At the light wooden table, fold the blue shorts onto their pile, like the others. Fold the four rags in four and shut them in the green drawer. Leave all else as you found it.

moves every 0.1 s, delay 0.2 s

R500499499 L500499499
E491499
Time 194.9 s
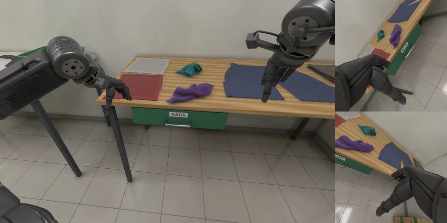C536 R565549341500600500546500589080t513490603i518589604m503590605r489590602l476588586e588504251 L462571355500600500454500411081t513510603i518411604m503410605r489410602l476412586e392555298 E528536

E467498
R501500498 E433496
L501499498 E399493
E376492
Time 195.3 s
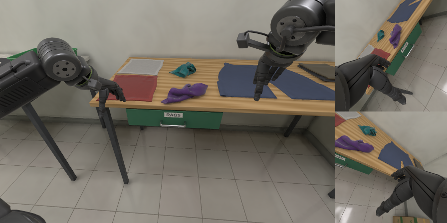C536 R553549347500600500537500593080t513490603i518589604m503590605r489590602l476588586e585505260 L448571350500600500463500407081t513510603i518411604m503410605r489410602l476412586e385555285 E522536

E367491
E375492
E398493
R501499499 E433495
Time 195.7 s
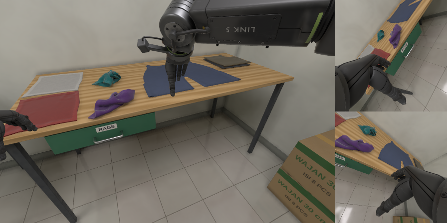C534 R487550357500600500485500599080t513490603i518589604m503590605r489590602l476588586e558505297 L395571307500600500515500401081t513510603i518411604m503410605r489410602l476412586e372556219 E491534

hold
hold
hold
hold
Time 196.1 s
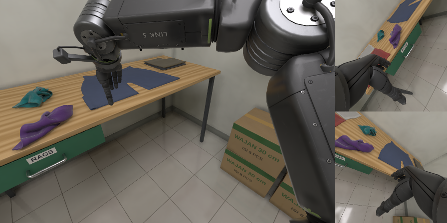C533 R458550350500600500463500593080t513490603i518589604m503590605r489590602l476588586e541506308 L380572281500600500537500407081t513510603i518411604m503410605r489410602l476412586e378556190 E478533

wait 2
E500501
E508514
E525541
E546575
E563602
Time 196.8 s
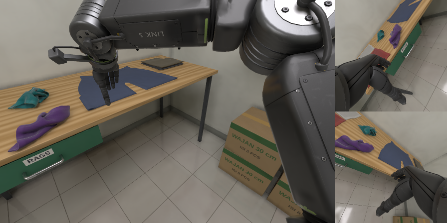C534 R459549351500600500464500593080t513490603i518589604m503590605r489590602l476588586e542505308 L380571282500600500536500407081t513510603i518411604m503410605r489410602l476412586e377556191 E479534

E569613
E563603
E546574
hold
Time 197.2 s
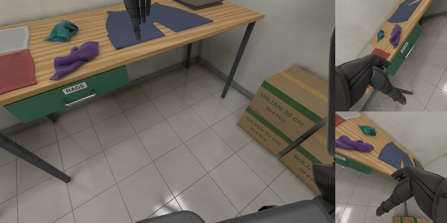C557 R491542362500600500488500599080t513490603i518589604m503590605r489590602l476588586e560498300 L397563315500600500512500401081t513510603i518411604m503410605r489410602l476412586e372548228 E493557

hold
hold
hold
hold
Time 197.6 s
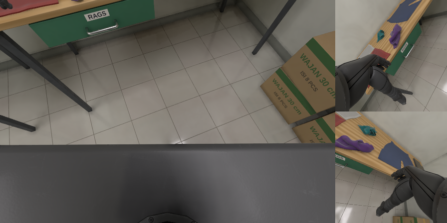C568 R507539365500600500501500600080t513490603i518589604m503590605r489590602l476588586e568495296 L408561331500600500499500400081t513510603i518411604m503410605r489410602l476412586e372545247 E500569

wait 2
R501497499 L501497499
R501492499e499493501 L501492499e500492500
R501484499e499485501 L501484499e500484500
R501476499e499477501 L501476499e500476500
R501470498e499474500 L501469499e500471501
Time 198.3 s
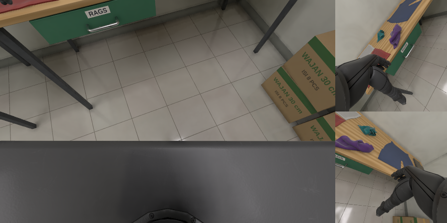C569 R507538366500600500501500600080t513490603i518589604m503590605r489590602l476588586e568493296 L408560331500600500499500400081t513510603i518411604m503410605r489410602l476412586e372544248 E500569

R501467499e499473500 L501467499e500470502
R501470499e499474500 L501469499e500471501
R501473499e499475501 L501472499e500473500
R501475499e499475501 L501474499e500474500
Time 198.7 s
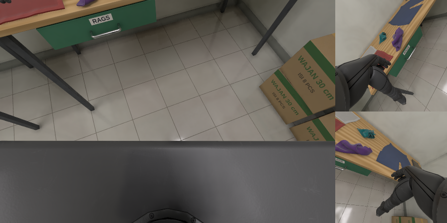C569 R507537366500600500501500600080t513490603i518589604m503590605r489590602l476588586e568493296 L408559331500600500499500400081t513510603i518411604m503410605r489410602l476412586e372543248 E500569

R501474499e499475501 L501473499e500473500
R501473499e499475501 L501473499e500473500
R501473498e499475501 L501474499e500473500
R501474498e500475501 L501474499e500474500
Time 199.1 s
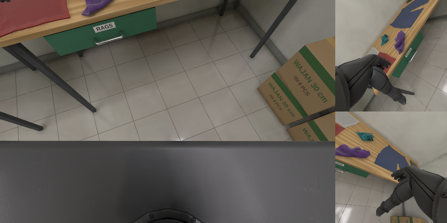C569 R507537366500600500501500600080t513490603i518589604m503590605r489590602l476588586e568493295 L408559331500600500499500400081t513510603i518411604m503410605r489410602l476412586e372543248 E500569

R501475499e500475501 L501475499e500474500
R501479499e500475501 L501478499e500476499
R502485499e500480501 L501485499e500482499
hold
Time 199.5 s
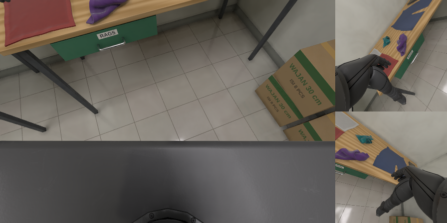C569 R507537366500600500501500600080t513490603i518589604m503590605r489590602l476588586e568493296 L408559331500600500499500400081t513510603i518411604m503410605r489410602l476412586e372543248 E500569

hold
hold
hold
hold
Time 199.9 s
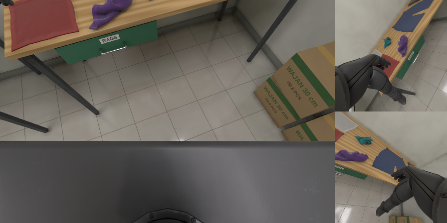C569 R507539365500600500501500600080t513490603i518589604m503590605r489590602l476588586e568494296 L408561331500600500499500400081t513510603i518411604m503410605r489410602l476412586e372545248 E500569

L501498498
B502499501
B505496502
B510491504
B515487505
B520483507
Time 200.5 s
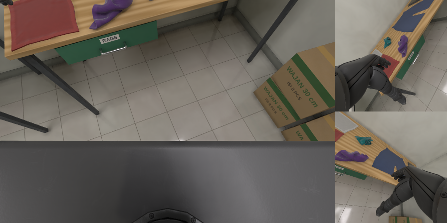C568 R507539366500600500501500600080t513490603i518589604m503590605r489590602l476588586e569495297 L409561331501600500499500400081t513510603i518411604m503410605r489410602l476412586e373545249 E500569

B524480508
B529477510
B533473512
B537470514
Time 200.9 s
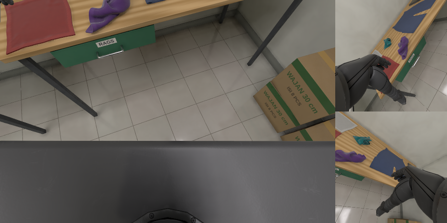C568 R507539366500600500501500600080t513490603i518589604m503590605r489590602l476588586e569495298 L409561331500600500499500400081t513510603i518411604m503410605r489410602l476412586e374545249 E500569

B540467515
B544464515
B547461516
B550460518
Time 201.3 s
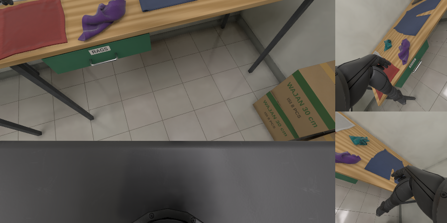C568 R507539366500600500501500600080t513490603i518589604m503590605r489590602l476588586e570495299 L409561331500600500499500400081t513510603i518411604m503410605r489410602l476412586e374545250 E500569

B553458519
B555456520
B557454520
B558453521
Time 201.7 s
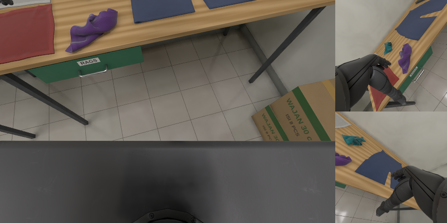C568 R507539366500600500501500600080t513490603i518589604m503590605r489590602l476588586e570495299 L408561331500600500499500400081t513510603i518411604m503410605r489410602l476412586e375545250 E500569

B559452521
B559452521
B560452521
B560452521
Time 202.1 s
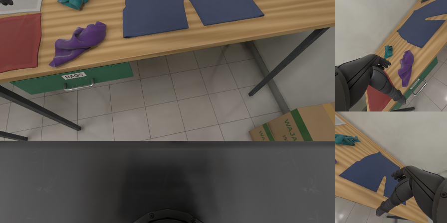C568 R507539366500600500501500600080t513490603i518589604m503590605r489590602l476588586e570494299 L408561331500600500499500400081t513510603i518411604m503410605r489410602l476412586e375545250 E500569

B560452521
B558453521
B557454521
B555455520
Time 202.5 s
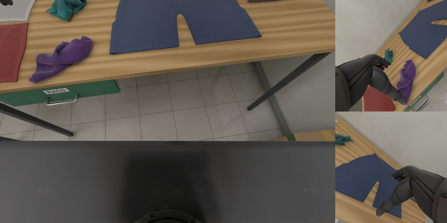C569 R507539366500600500501500600080t513490603i518589604m503590605r489590602l476588586e570494299 L408561331500600500499500400081t513510603i518411604m503410605r489410602l476412586e374545249 E500569

B553457519
B551459518
B548461517
B545463516
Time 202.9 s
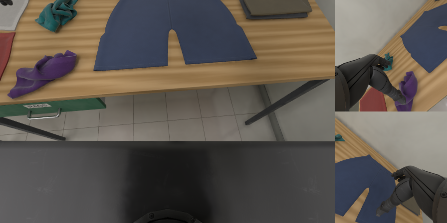C569 R507539365500600500501500600080t513490603i518589604m503590605r489590602l476588586e569494298 L408560331500600500499500400081t513510603i518411604m503410605r489410602l476412586e374545249 E500569

B542466515
B538469514
B534473512
B530476511
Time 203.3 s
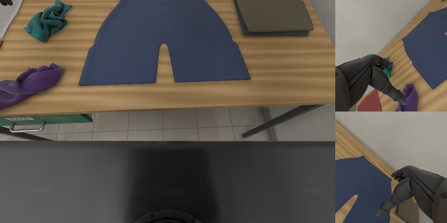C569 R507539365500600500501500600080t513490603i518589604m503590605r489590602l476588586e569494297 L408560331500600500499500400081t513510603i518411604m503410605r489410602l476412586e373546248 E500569

B526479509
B521482508
B516486506
B511490504
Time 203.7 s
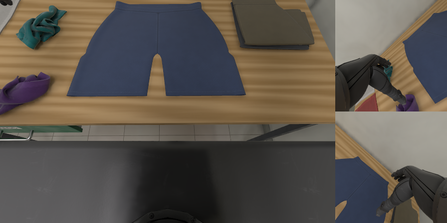C569 R507539365500600500501500600080t513490603i518589604m503590605r489590602l476588586e569494296 L408561330500600500499500400081t513510603i518411604m503410605r489410602l476412586e373546248 E500569

B507495502
hold
hold
hold
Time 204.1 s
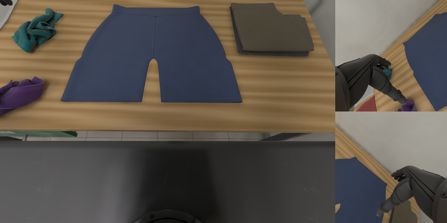C569 R507539365500600500501500600080t513490603i518589604m503590605r489590602l476588586e568494295 L408560330500600500499500400081t513510603i518411604m503410605r489410602l476412586e372546247 E500569

hold
hold
hold
hold
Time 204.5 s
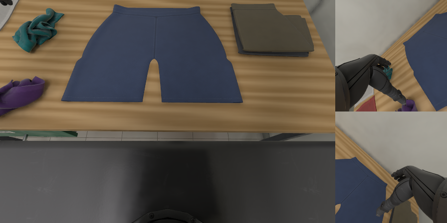C568 R507539365500600500501500600080t513490603i518589604m503590605r489590602l476588586e568494296 L408561331500600500499500400081t513510603i518411604m503410605r489410602l476412586e372545248 E500569

hold
hold
hold
hold
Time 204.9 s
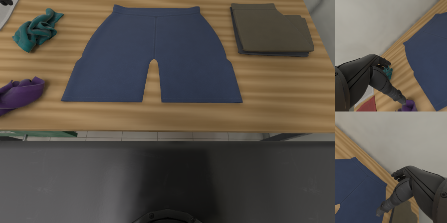C569 R507539365500600500501500600080t513490603i518589604m503590605r489590602l476588586e568494296 L408561331500600500499500400081t513510603i518411604m503410605r489410602l476412586e372545248 E500569

E495488
E484463
E471433
E464415
E465417
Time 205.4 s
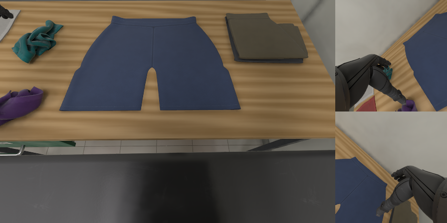C562 R501540364500600500496500600080t513490603i518589604m503590605r489590602l476588586e565496297 L404562324500600500504500400081t513510603i518411604m503410605r489410602l476412586e372547239 E497562

E476442
hold
hold
hold
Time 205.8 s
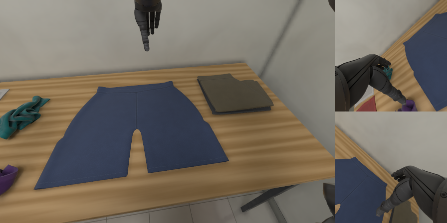C546 R485545358500600500483500599080t513490603i518589604m503590605r489590602l476588586e557501300 L394567307500600500517500401081t513510603i518411604m503410605r489410602l476412586e372552219 E490546

hold
hold
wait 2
B500505495
B499514487
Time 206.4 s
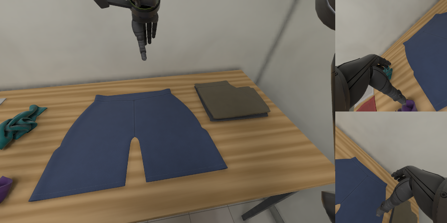C545 R484546358500600500483500599080t513490603i518589604m503590605r489590602l476588586e557501300 L393567306500600500517500401081t513510603i518411604m503410605r489410602l476412586e372552218 E490545

B498525476
B498536467
B498545458
B498552451
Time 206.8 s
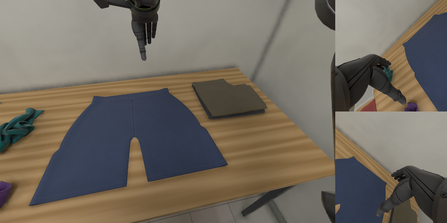C545 R484546358500600500483500599080t513490603i518589604m503590605r489590602l476588586e555501300 L393567306500600500517500401081t513510603i518411604m503410605r489410602l476412586e371552218 E490545

B499557446
B499560443
B499561442
B498560443
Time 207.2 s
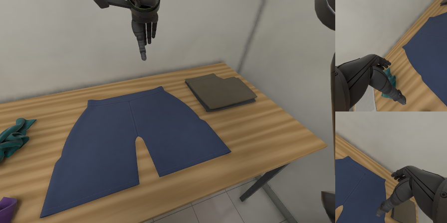C545 R484546358500600500483500599080t513490603i518589604m503590605r489590602l476588586e556501301 L393567307500600500517500401081t513510603i518411604m503410605r489410602l476412586e372552218 E490545

B498557446
B498552451
B499545458
B499536467
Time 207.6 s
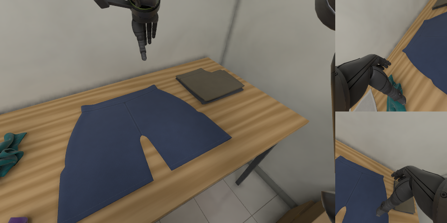C545 R484546358500600500483500599080t513490603i518589604m503590605r489590602l476588586e557501301 L393568307501600500517500401081t513510603i518411604m503410605r489410602l476412586e373552219 E490545

B499525476
B499514486
hold
hold
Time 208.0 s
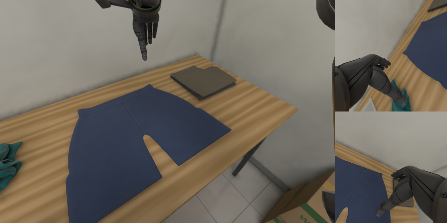C545 R485546358500600500483500599080t513490603i518589604m503590605r489590602l476588586e558501300 L394568307501600500517500401081t513510603i518411604m503410605r489410602l476412586e374552218 E490545

hold
hold
hold
hold
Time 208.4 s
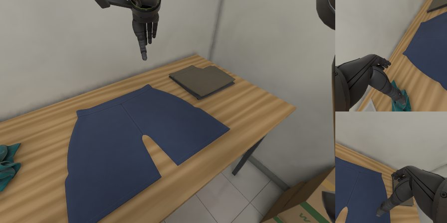C545 R484546358500600500483500599080t513490603i518589604m503590605r489590602l476588586e556501300 L393567306500600500517500401081t513510603i518411604m503410605r489410602l476412586e372552218 E490545

hold
hold
hold
hold
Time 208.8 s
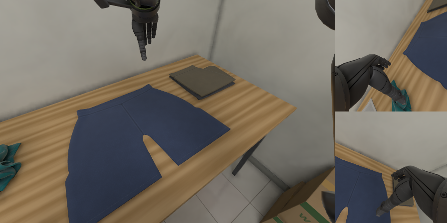C545 R484546358500600500483500599080t513490603i518589604m503590605r489590602l476588586e557501300 L393567306500600500517500401081t513510603i518411604m503410605r489410602l476412586e372552218 E490545

hold
E507501
E529506
E558512
E582517
E586518
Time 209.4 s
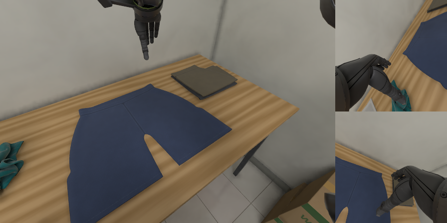C545 R491545359500600500489500599080t513490603i518589604m503590605r489590602l476588586e560501297 L398567313500600500512500401081t513510603i518411604m503410605r489410602l476412586e372552226 E493546

E567514
hold
hold
hold
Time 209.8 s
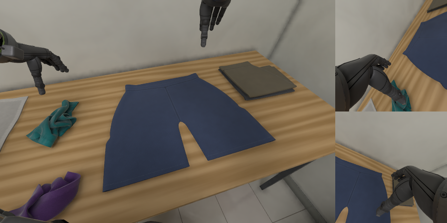C549 R533544356500600500521500598080t513490603i518589604m503590605r489590602l476588586e579500276 L429566342500600500479500402081t513510603i518411604m503410605r489410602l476412586e377551268 E512550

hold
hold
hold
L501500499m500501500r500501500
L505503504501503501500t500494501i500506501m500506500r500506500l500504502
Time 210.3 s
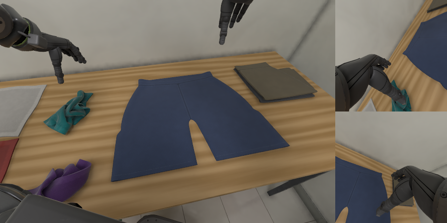C550 R537544355500600500524500597080t513490603i518589604m503590605r489590602l476588586e580500273 L433566345500600500476500403081t513510603i518411604m503410605r489410602l476412586e379551272 E514550

L509508510502505502500t500489501i500511501m500512500r500512500l500509504
L514513516502508503500t500488501i500513501m500512500r500512500
L516516520503509504500t500495500i500504500m500505500r500505500
L518518524504511504500t500496500i500504500m500504500r500504500l500504502
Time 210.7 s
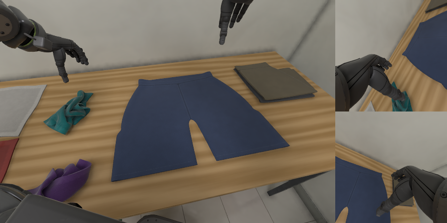C550 R537544355500600500524500597080t513490603i518589604m503590605r489590602l476588586e580500273 L436568348498600501471501404067t513501605i518422606m503421605r490421602l476420589e379548274 E514550

L520520526504512504500t500490500i500504500m500503500
L522522529504514505500t500498500i500501500m500502500r500502500
L524524530505515505500t500491500i500504500m500503500r500501500
L525525532505515505500t500503500i500499500m500501500
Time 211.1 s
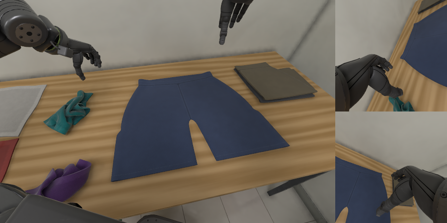C550 R537544355500600500524500597080t513490603i518589604m503590605r489590602l476588586e580500273 L442575357494600505458502409055t513493605i518426606m503425605r490424602l476423591e383538280 E514550

L525526533506515505500
L526527534506516505500m500499500
L526527534506516506500e530492536
L526527534506516506500
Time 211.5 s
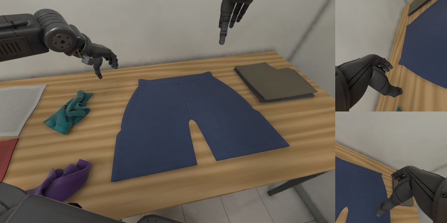C550 R537544355500600500524500597080t513490603i518589604m503590605r489590602l476588586e580500273 L450585369489599512441503419057t513495605i518425606m503426605r490425602l476424591e391529291 E514550

L526527534505516505500e535498536
L526526534505516505500e538499535
L525525533505515505500e537505533
L523523531506515505500
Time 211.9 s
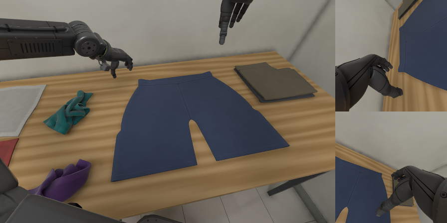C550 R537544355500600500524500597080t513490603i518589604m503590605r489590602l476588586e580500273 L459594382485597520427503432058t513496605i518425606m503425605r490425602l476424591e403528303 E514550

L522522528505514505500e531517527
L520521526505513504500e533513524
L519519523504511504500e538503521
L516516520504510503500e541497519
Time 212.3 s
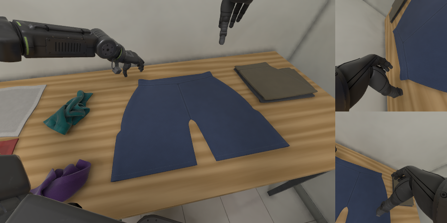C550 R537544355500600500524500597080t513490603i518589604m503590605r489590602l476588586e580499272 L466603393483595528416501446058t513496605i518425606m503425605r490425602l476424591e414532313 E514550

L514512517503508503500e541495516
L509507511503505502500e528498510
L504502505e514500505
Le505501502
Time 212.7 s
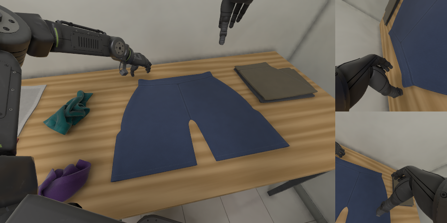C550 R537544355500600500524500597080t513490603i518589604m503590605r489590602l476588586e580499272 L471608400483593533411500455058t513496605i518425606m503425605r490425602l476424591e427531318 E514550

L500498499
hold
hold
hold
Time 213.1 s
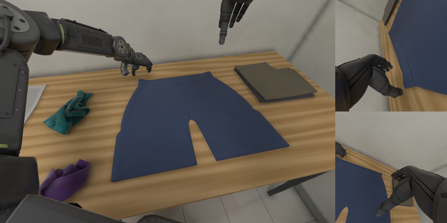C550 R537544355500600500524500597080t513490603i518589604m503590605r489590602l476588586e580499272 L471608400483593534411500455058t513496605i518425606m503425605r490425602l476424591e428530318 E514550

hold
L501499497
L501498497
hold
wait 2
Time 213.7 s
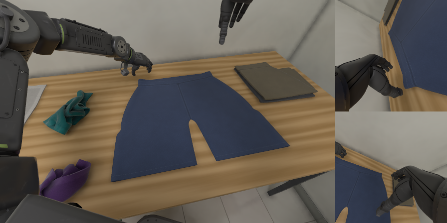C550 R537544355500600500524500597080t513490603i518589604m503590605r489590602l476588586e580499272 L471608400483593534411500455058t513496605i518425606m503425605r490425602l476424591e428530318 E514550

hold
R496502498499500502500
R486508496498500508500
R469517493495500516500e498507509
R450526487491500526500e496510512
R431532481486502536500e494514516
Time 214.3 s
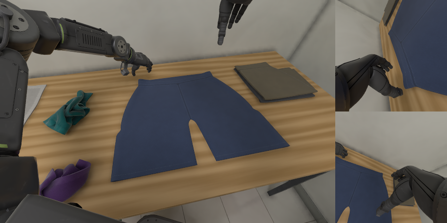C550 R534545354495600498524503597080t513490603i518589604m503590605r489590602l476588586e580501274 L471608400483593534411500455058t513496605i518425606m503425605r490425602l476424591e428530318 E514550

R415532473480506546500e494521520
R404527466472511554500e493526524
R399518460464517559500e492531526
R399506459454525563500e491535527
